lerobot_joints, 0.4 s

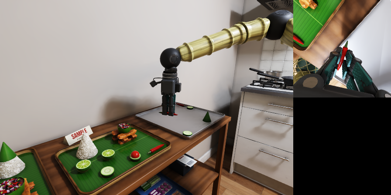R joints 132 43 43 101 -63 -72 33, 755 -282 946, 0 -1 -100, 15 -99 1, 13. Torso joints 519. Camera 490 369 1195, 49 -83 -26, -86 -50 0
{"j1.pos": 131.9, "j2.pos": 42.8, "j3.pos": 43.4, "j4.pos": 100.8, "j5.pos": -63.1, "j6.pos": -71.7, "j7.pos": 32.8, "grip.pos": 11, "t1.pos": 519.1}

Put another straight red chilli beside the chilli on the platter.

{"j1.pos": 126.6, "j2.pos": 38.9, "j3.pos": 51.0, "j4.pos": 101.2, "j5.pos": -64.7, "j6.pos": -72.7, "j7.pos": 0.0, "grip.pos": 9, "t1.pos": 519.6}
